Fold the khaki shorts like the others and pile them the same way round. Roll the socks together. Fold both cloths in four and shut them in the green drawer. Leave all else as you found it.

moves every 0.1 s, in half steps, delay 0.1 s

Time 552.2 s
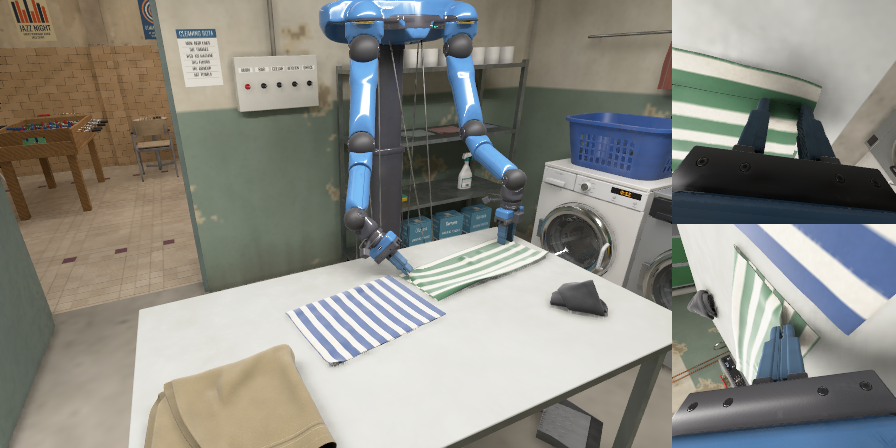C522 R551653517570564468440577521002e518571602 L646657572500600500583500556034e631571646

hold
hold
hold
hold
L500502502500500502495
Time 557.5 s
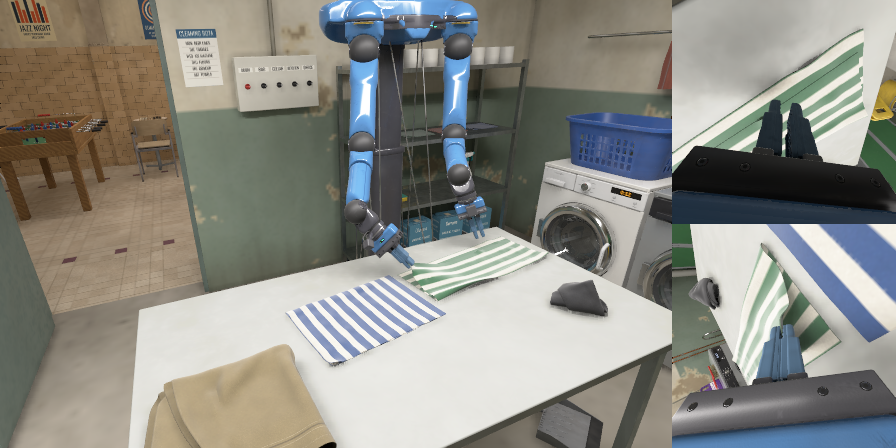C522 R552645514570565470435575509002e518571603 L619647565535591477591461486011e614575655

R503486494495496505500 L455502482495530483503
R505484495495496505500 L451504481497530483500
R505484495495496503500 L451506481497530483500
R505484493495494503500 L451508481497530483500
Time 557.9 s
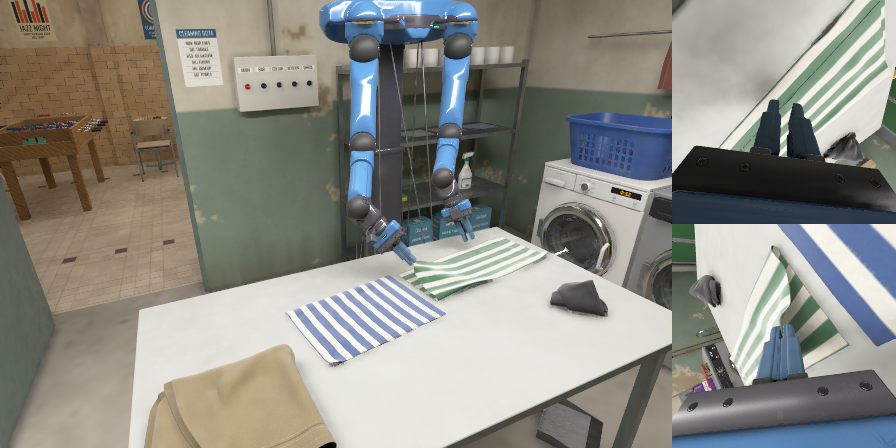C522 R553642513569566470432573504002e519572604 L609648561539585465580450467014e610574654

R507484493493494503500 L449510481497530485503
R507484493493496503500 L451510481497530485500
R507486495495496505500 L455508482495530483500
R507486495495494505500 L458506482495530483500
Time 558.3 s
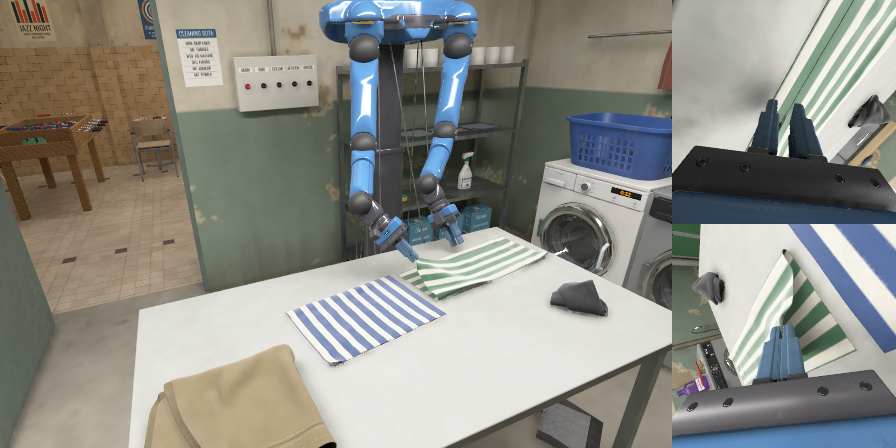C522 R554638511568566470430571499002e520572604 L598650556541579454563439452017e604572651

R505488495495494503500 L464506485497530483503
R503490496495496503500 L472506489497530485500
R502494498495496503500 L477504490497528485500
R502496498 L487500494497516491500
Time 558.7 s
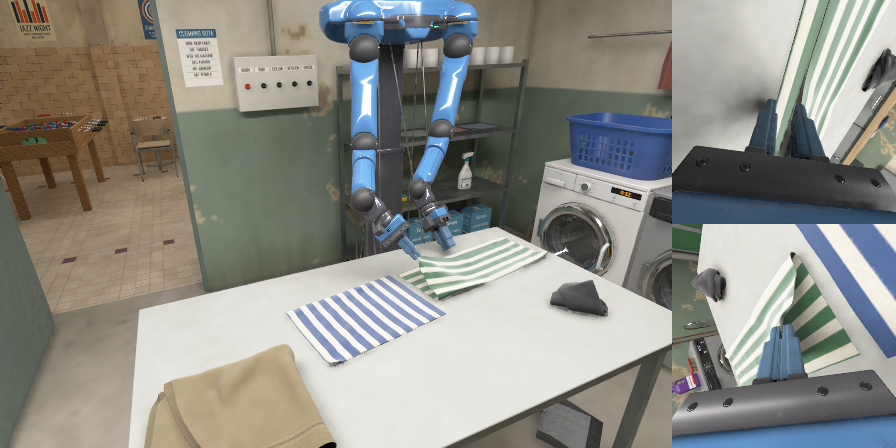C522 R555636510567568470428569493002e520572604 L590652553538572442542431441020e599570649

hold
hold
R500500502 L500500502500500500500
R500500502500500502500 L500500500
hold
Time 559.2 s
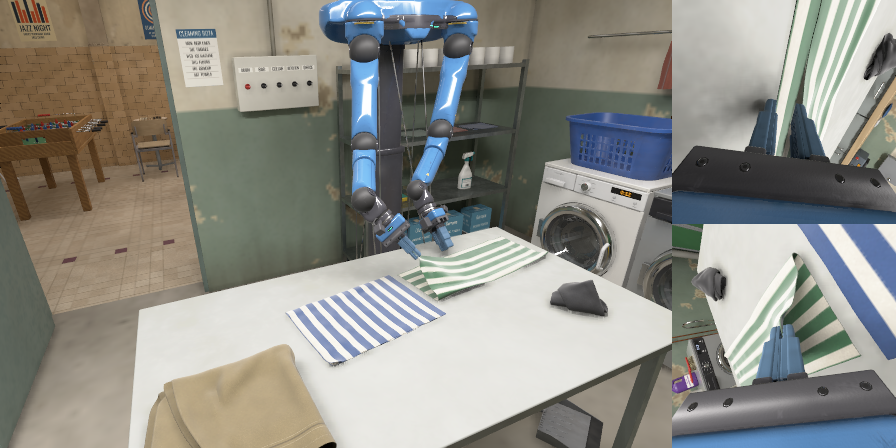C522 R555636510567568470428569492002e520572604 L589652553538571440538429440020e599570649

hold
L500500490500516500503
L498502477500530500505
L499502469500534500500
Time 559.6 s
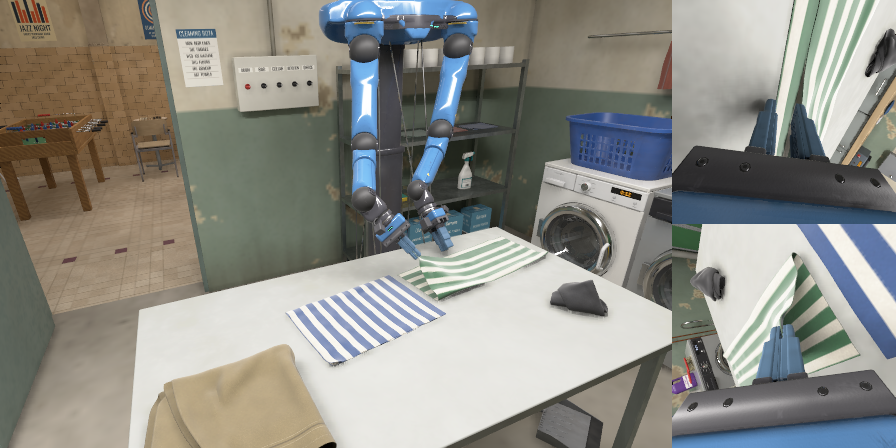C522 R555636510567568470427568492002e521572604 L589652552534571438535429438020e600570650

L502502466500534500506
L504502468500530500500
L503500470500522500500
L507498471500512500500
